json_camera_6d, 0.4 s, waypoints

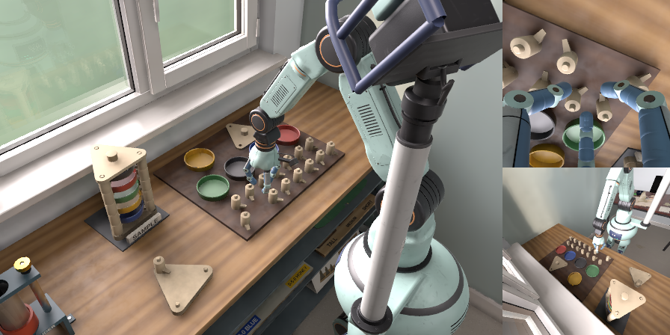R 37 49 1347, -3 75 66, -76 42 -50, 41, tips 0 -28 146, 25 14 146, -24 14 146. Base. Camera 1041, 2 -75 -66
{"arm": {"position": [0.037, 0.049, 1.347], "rotation": [0.648, 0.518, -0.559, -0.761, 0.416, -0.497], "gripper": 0.041, "thumb": [0.000, -0.028, 0.146], "index": [0.025, 0.014, 0.146], "middle": [-0.024, 0.014, 0.146]}, "base": [0.000, 0.000, 0.000]}

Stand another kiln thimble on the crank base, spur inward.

{"arm": {"position": [0.113, 0.016, 1.408], "rotation": [0.513, 0.581, -0.633, -0.858, 0.332, -0.391], "gripper": 0.040, "thumb": [0.000, -0.028, 0.146], "index": [0.024, 0.014, 0.146], "middle": [-0.024, 0.014, 0.146]}, "base": [0.000, 0.000, 0.000]}
